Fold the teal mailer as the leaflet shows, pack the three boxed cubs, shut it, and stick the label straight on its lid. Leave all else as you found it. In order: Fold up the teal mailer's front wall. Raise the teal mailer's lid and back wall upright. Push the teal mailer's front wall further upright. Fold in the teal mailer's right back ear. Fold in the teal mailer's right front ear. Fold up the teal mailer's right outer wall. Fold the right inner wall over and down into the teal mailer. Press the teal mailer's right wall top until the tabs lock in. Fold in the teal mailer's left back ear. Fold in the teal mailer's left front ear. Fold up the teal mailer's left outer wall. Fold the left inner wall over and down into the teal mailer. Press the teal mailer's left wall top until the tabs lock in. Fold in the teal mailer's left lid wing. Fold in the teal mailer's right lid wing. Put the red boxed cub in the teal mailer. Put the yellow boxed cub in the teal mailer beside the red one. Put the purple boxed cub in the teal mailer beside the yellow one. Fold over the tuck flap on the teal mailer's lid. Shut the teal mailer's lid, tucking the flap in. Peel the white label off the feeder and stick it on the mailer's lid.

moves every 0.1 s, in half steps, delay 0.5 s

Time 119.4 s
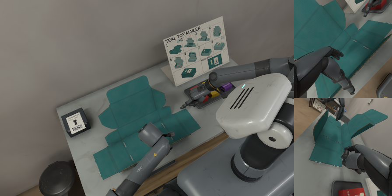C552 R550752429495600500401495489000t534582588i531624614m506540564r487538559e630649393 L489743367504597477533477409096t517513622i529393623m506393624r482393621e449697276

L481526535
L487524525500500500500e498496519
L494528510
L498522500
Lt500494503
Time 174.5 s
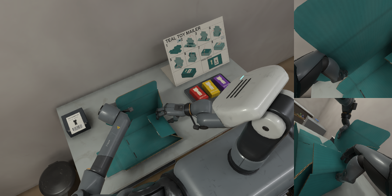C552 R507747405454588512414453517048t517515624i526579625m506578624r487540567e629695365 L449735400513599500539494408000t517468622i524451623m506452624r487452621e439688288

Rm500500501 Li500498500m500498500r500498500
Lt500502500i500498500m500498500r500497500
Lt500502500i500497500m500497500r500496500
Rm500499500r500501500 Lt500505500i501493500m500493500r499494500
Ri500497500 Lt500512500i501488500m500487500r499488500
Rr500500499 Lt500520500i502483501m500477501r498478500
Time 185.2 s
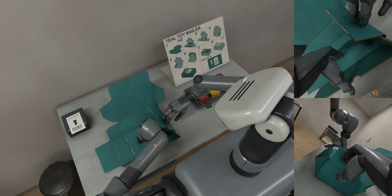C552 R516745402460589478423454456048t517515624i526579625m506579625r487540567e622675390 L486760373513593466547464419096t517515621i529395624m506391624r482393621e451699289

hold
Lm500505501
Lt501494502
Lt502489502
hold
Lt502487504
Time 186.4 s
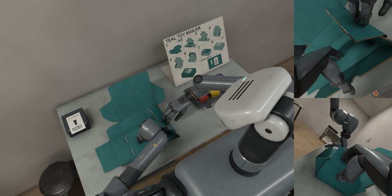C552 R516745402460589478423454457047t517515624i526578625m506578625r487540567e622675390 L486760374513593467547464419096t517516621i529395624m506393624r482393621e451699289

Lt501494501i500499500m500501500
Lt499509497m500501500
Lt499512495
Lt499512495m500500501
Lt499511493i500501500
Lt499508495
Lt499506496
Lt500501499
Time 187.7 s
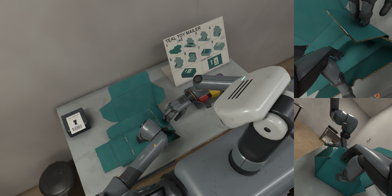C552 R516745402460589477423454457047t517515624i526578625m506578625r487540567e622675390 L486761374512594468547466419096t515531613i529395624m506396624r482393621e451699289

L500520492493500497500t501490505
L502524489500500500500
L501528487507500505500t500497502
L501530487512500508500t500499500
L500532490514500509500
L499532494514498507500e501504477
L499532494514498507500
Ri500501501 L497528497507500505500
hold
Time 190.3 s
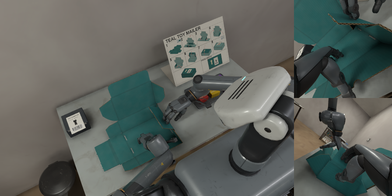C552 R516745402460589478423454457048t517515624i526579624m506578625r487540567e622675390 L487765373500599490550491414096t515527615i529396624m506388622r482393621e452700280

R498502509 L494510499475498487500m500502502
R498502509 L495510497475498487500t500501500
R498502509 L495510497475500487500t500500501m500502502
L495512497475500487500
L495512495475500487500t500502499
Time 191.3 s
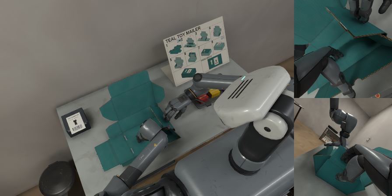C552 R517745404459589477423454456047t517515624i526578625m506578625r487540567e621675390 L486760375513593465547463420096t516522618i529396624m506391623r482393621e451698291

hold
hold
hold
R498500498
R497500497
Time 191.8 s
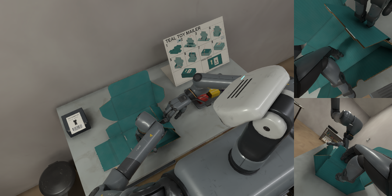C552 R517745405460589477423454456047t517515624i526578625m506578625r487540567e621675390 L485759376518589457545454423096t516523618i529396624m506392623r482393621e451698294

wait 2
R492502502i500502500e495496505
R484504504500502500500
R482506504
R484510502500502500500
R486510501
R487510499
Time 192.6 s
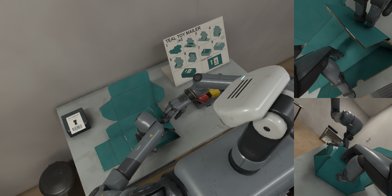C552 R516745404460589477423454457047t517515624i526578625m506578625r487540567e621675390 L485759376518589457545454423096t516523618i529396624m506392623r482393621e451698294

R492508500
Rm500501500
hold
Ri500500501
Ri500499500 Lt501488505i499506501m500507502r500503500
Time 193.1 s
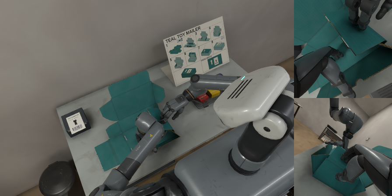C552 R513746405459588478423453457048t517515624i526579625m506578625r487540567e618676391 L485759376518589457545454423096t516523618i529396624m506391623r482393621e451698294

Ri500499500 L498508492t501482506i499512501m500512502r501508500
L496496493491500496500t501480505i499515501m500516502r501511500e493492506
Ri500498500 L500470490500500500500t500497501i499512500m500514501r501511500
L505448485512500506500i499512500m500512500r501511500
L511446477516500509500i499512500m500512500r501511500
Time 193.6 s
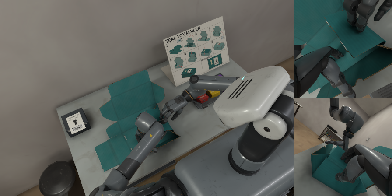C552 R512747404459588478423453457048t517515624i527580625m506579625r487540567e618677391 L485759376518589457545454423096t516523618i529396624m506391623r482393621e451698294

L511454475521500512500i500505500m500512500r501511500
L510472473525500513500i500505500m500505500r501511500
L510488473530502514500m500505500r500505500
L510496471530502514500t500487503i500504500m500501500r500505500
L509498469532502513500t500475504i499509499m500504499
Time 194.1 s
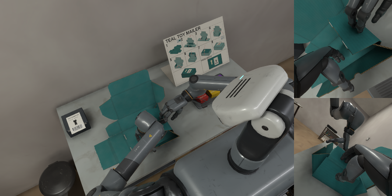C552 R512747405459588478422453458048t517515624i526579625m506579624r487540567e617677391 L486753374517590459545456422082t517510622i527414625m506410625r483407621e449696292

L509498469532502515500t500491501i500501500m500502500e494494446
L509500469532502515500t500494499e497494449
L510500471532500513500t500497498e501496451
L510502473532500513500t500492499i500498500e504496454
L504510483527502512500t500489500
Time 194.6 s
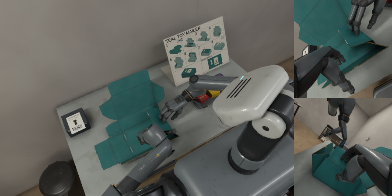C552 R512747405459588478422453458047t517515624i526578625m506579624r487540567e617677391 L488746367503599486548486414068t517507624i526423625m506421625r485421621e446696276

L501520494523502511500i500504499m500502499
L495526505516500509500t501483498i499510498m500506498
Rm500500501 L494528512512500506500t500497500i500499500m500499500
Ri500500499 L494518512507500503500m500498501
hold
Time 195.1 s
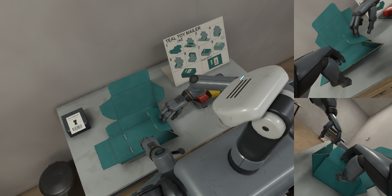C552 R512747405459588478422453458047t517515624i526578625m506579624r487540567e618677391 L490746361491599514547516413053t517493624i526424625m506423625r485423621e446695266

Ri500501500m500499500
hold
L498502500t500497500i500502500m500503500r500503500
L495508505502500502500t500494500i500505500m500505500r500505500
L492514510505502503500m500505500r500505500
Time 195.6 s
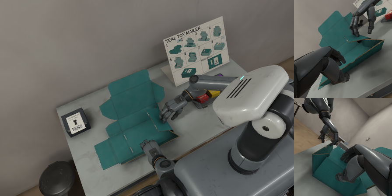C552 R512747405459588478422453458047t517515624i526578624m506579625r487540567e618677391 L489751362484595528545532417042t517482624i526424624m506424625r485423621e448696263

L492516512t500495500i500504500m500505500r501506500
L492518512502502502500t500496500i500504500m500505500r501506500
L490516512504502501500t500496500i500504500m500505500r501506500
L490516510505502503500t500496500i500504500m500505500r501506500
L493510506t500495500i500504500m500505500r501506500
Lt500495500i500504500m500505500r501506500
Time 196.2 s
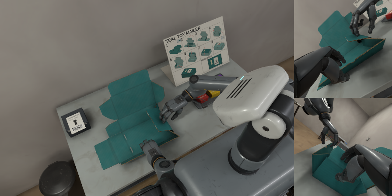C552 R512747405459588478422453458048t517515624i526579625m506578625r487540567e618677391 L488753364483594530543535417034t517478624i526428624m506428625r485427621e448696264

Lt500495500i500504500m500506500r501506500
Lt500495500i500504500m500506500r501506500
Lt500495500i500504500m500506500r501506500
Lt500495500i500504500m500506500r501506499
Lt500495500i500505500m500506500r500505499
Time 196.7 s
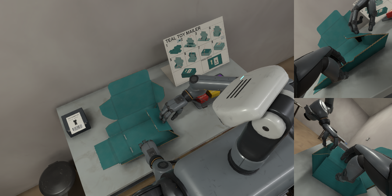C552 R512747405459588478422453458048t517515624i526579625m506578625r487540567e618677391 L486757366482593533542538417023t517473624i525433624m506435625r486436621e448697265

Lt500495500i500505500m500505500r500501499
Lt500495500i500505500m500501499
Lt500499499i500505500
Lt500500499i500505500
Lt501492498i500502499m500504499
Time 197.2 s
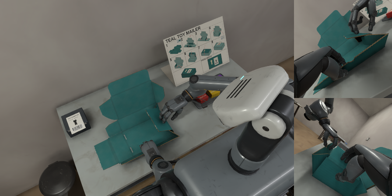C552 R512747405459588478422453458048t517515624i526579625m506578625r487540567e618677391 L486757366482593533542538417007t517465624i525440625m506444625r487446621e448697265

Rm500500499 L500500502498500498500t502482494i500506497m500507498r500501500
L498496509493500495500t503473489i499511494m500509496r500502499
L493492516486500491500t504473488i499513494m500510495r500503499e488492519
R500502502500502498500 L490492519479500488500
R503502503m500500501 L490492521477500489500
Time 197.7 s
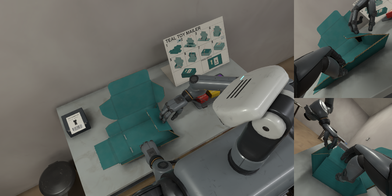C552 R512747405459588478422453458048t517515624i526579625m506578625r487540567e618677390 L486757366482593533542537417002t517464624i524446625m506445625r487446621e448697265

R507500503 L490492521477500489500
R509500502500502500500 L492492520477502487500
R507500503 L492492520477500487500
R505502503502502500500 L492496520477500489500
L495498513486500493500
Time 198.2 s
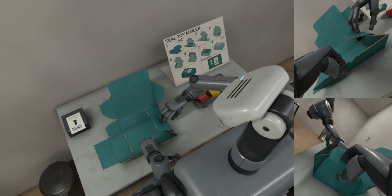C552 R512747405459589478422454458048t517515624i526579625m506578624r487540567e618677391 L485756368487596523544526414000t516461623i524447624m506446625r487446620e446695268

Ri500499500
hold
L500498500
Rm500501500
hold
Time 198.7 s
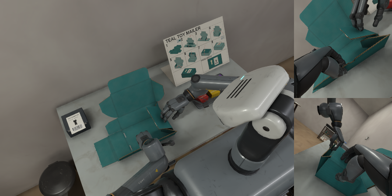C552 R514747406459589479421454459048t517515624i526579625m506578625r487540567e619676390 L483755373498600500545501411000t516461624i524447624m506446625r487446620e444694277

R504500499 L502498498
R510500498 L503498493498498498500
R514500497 L504500491
R514500497 L506500490
R514500497 L506500490498500498500
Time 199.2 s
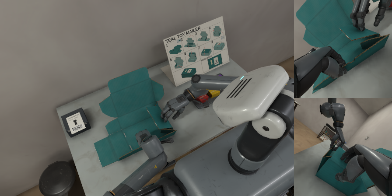C552 R514747406459589479421454459047t517515624i526578624m506578624r487540567e619676390 L483755373499600500545500411000t516461624i524447624m506446625r487446620e444694277

R512500497 L505498493495500497500
R512500497500498500500 L505498493493498497500
R509500496 L505498493493498495500
R509500494500498500500 L506498492493498495500
R508500490500496500500i500499501 L506498492493496495500e495498507
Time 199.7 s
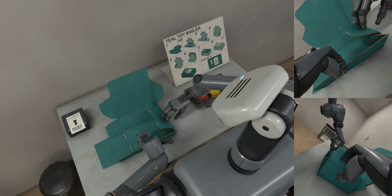C552 R517746405459589479421454459048t517515624i526579625m506579624r487540567e622675389 L484755371499600499545499411000t516461624i524446624m506446625r487447620e444694276

R508500488 L505498495493496495500
R508500488500496498500 L505498495491498496500
R506500488 L505498495490498494500
R506502488500496500500i500501500 L505498495490498494500
R504502491e500494502 L503498495
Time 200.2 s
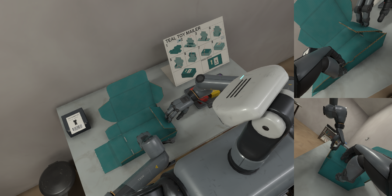C552 R519746404459588479422453458048t517515624i526578624m506579624r487540567e624675388 L485754369502600494547494412000t517461623i524446624m506446625r487447620e444694276

hold
Ri500503499
hold
Li499512495r500503499
Ri500503500 L498500502498498498500
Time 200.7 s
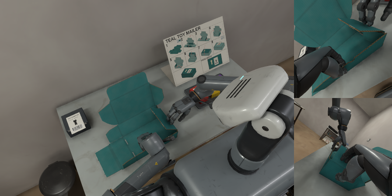C552 R521746401460589477423454456047t517515624i526577625m506579624r487540567e625674388 L487754367507599486549485414000t516461623i524446624m506446625r487447620e444694278

L497502503495496497500
R496502499502498500500i500503501 L495502503493496495500
R489504498502496500500 L495502503493496495500
R487506497500496500500
R488506494
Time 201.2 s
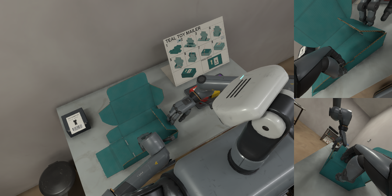C552 R522746401460589477423453456047t517515624i526577624m506579624r487540567e625674388 L487754367507599486548484414000t516461623i524446624m506447625r487447620e444694278

R490506494500498500500i500504500 L500500500
R490508494i500505500
R490510492
R488510492i501506501
R488510492m500501501
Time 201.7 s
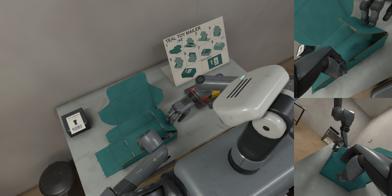C552 R520746401460589476424454454047t517515624i526577625m506579624r487540567e624674389 L486755367510598482550479416000t516461624i524446624m506446625r487447620e444694279

R490510494
L502500502498498498500
Rm500504502
Ri500499500
Ri500497500
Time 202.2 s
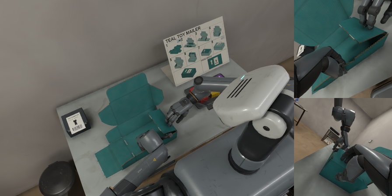C552 R518747400460588476425453454047t517515624i526578624m506577624r487540567e622676389 L485755367510598482550480416000t516461624i524446624m506446625r487447620e444694279

Ri500496500m500505503
Rm500506503
hold
Ri500498499m500506502
Ri500498499m500507502
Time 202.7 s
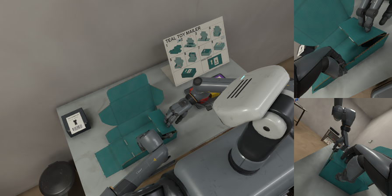C552 R517748399459588476425453454048t517515624i527582625m506576623r487540567e621676389 L485755367509598482551480416000t516461624i524446624m506446625r487447620e444694279

hold
R500508500i500501500 Lt505474489r500504498
R504506501m500506502
R507504505
R507504505m500503502
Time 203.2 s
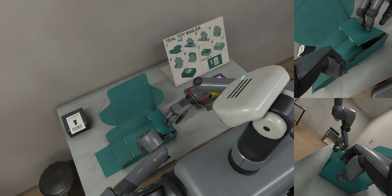C552 R517748399459588476425453454047t517515624i526579625m506577624r487540567e622676389 L485755367509598482551480416000t516461624i524446624m506446625r487447620e444694279

Rm500501501
R502504500m500499500
Rm500498500
Rm500498500
Rm500498500
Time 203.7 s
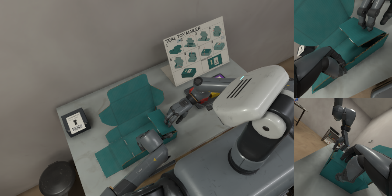C552 R519748400460588476425453454049t517515624i526578624m506583626r487540567e622676388 L486755367510598482551480416000t517461624i524446624m506446625r487448620e444694279

Rm500497500
hold
Rm500496500
hold
Rm500496499
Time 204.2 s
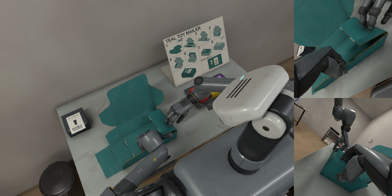C552 R519748400460588476425453454049t517515624i526578624m506582626r487540567e622676388 L486755367510598482551479416000t517461624i524446624m506446625r487448620e444694279

Rm500496499
Rm500496499
hold
Rm500495500 L500502500500500500500t504480492i499509496m500507497r500502499
Lt501493498i500503499m500502499r500501500
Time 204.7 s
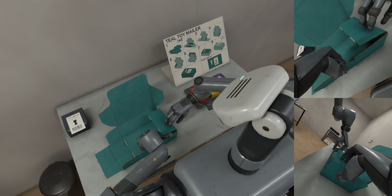C552 R519748400460588476425453454048t517515624i526578624m506581625r487540567e622676388 L486755367510598482551479416000t517461624i524446624m506446625r487448620e444694279

Lt500501500i500499500m500499500r500499500
Lt500501500i500499500m500499500r500499500
Lt500501500i500498500m500498500r500498500
Rm500495499 Lt500501500i500497500m500497500r500497500
Lt500505499i501494500m500493500r499493500
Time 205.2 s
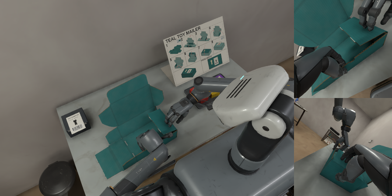C552 R519748400460588476425453454048t517515624i526578624m506580625r487540567e622676388 L486755368510598482551479416000t517461624i524446624m506446625r487448620e444694279

Rm500494499 Lt500511499i501489500m500489500r499489500
Lt500518499i501484501m500486500r499484501
Rm500495500 Lt500520499i502482501m500485500r498482501
Lt500514500i501486500m500487500r499486501
Lt500506501m500491500r499491500
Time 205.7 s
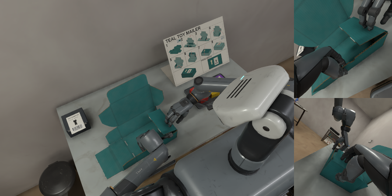C552 R519748400460588476425453454048t517515624i526578624m506579624r487540567e622676388 L486755367510598482551479416005t517464624i524443624m506443625r487445620e444694279

Lt500501501
hold
Lr500499500
hold
L500500500
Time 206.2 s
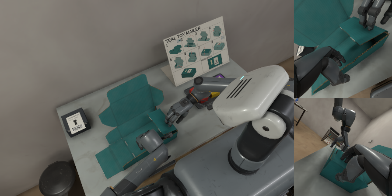C552 R519748400460588476425453453047t517515624i526578624m506578624r487540567e622676388 L486755367510598482551479416045t517485623i526423625m506425625r485424621e444694279

hold
L500496500
L500482500
L498466500
L498458500
L494456501502500500500
L472456496507502496500
L445456492517504492500
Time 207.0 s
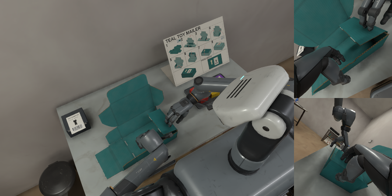C552 R519748400460588476425453453047t517515624i526578624m506578625r487540567e622676388 L486753367510598482551479416050t517486624i527420624m506420625r484420621e444694279

L422460489524506487500e455434418
L403466489527508482500
L390480496525512476500
L386492505523516472500
L397496509519516475500
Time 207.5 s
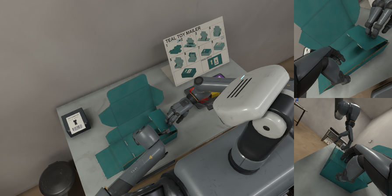C552 R519748400459588475425453454048t517515624i526578624m506579625r487540567e622676388 L480741367513598488549483414050t517486624i527420624m506420625r484420621e439688273

L414500511516514478500e472422504
L425502511512512479500
L428500510510510479500
Rm500496500 L438502508510506481500
L444502506509504484500e497504515
